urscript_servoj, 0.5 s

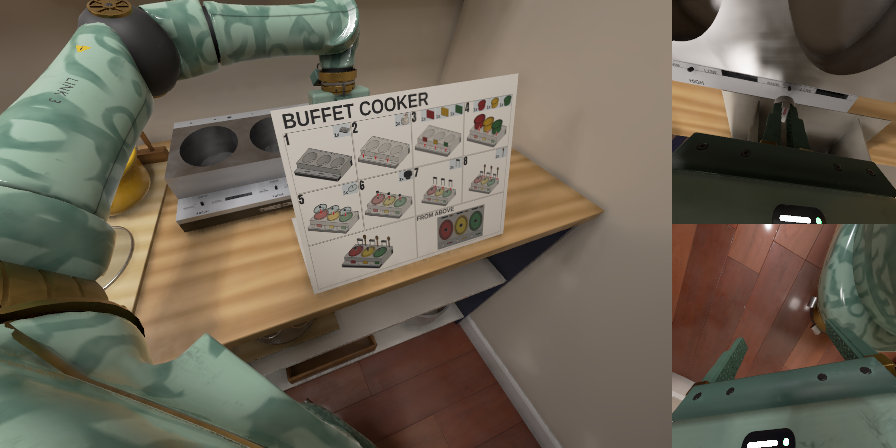R joints 31 32 -123 57 -141 21 -110, 83 -323 363, -26 0 -97, -1 100 0, 110. L joints 119 39 -108 73 151 -109 113, 581 260 962, -15 -14 -98, 73 -69 -1, 9. Torso joints 234. Base. Head 30 50. Camera 179 39 1263, 56 32 -77, 50 -87 0
servoj([0.5461, 0.5597, -2.1509, 0.9956, -2.4658, 0.3726, -1.9223]) # right
rq_move(0) # right
servoj([2.0706, 0.6783, -1.8774, 1.2702, 2.6270, -1.9048, 1.9738]) # left
rq_move(235) # left
set_torso([0.234])
set_base([0.000, 0.000, 0.0000])
set_head([0.5245, 0.8731])

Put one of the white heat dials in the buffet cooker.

servoj([2.0396, 0.6739, -1.8765, 1.2486, 2.5875, -1.8654, 1.9690]) # left
rq_move(255) # left
set_base([0.000, 0.000, -0.0003])
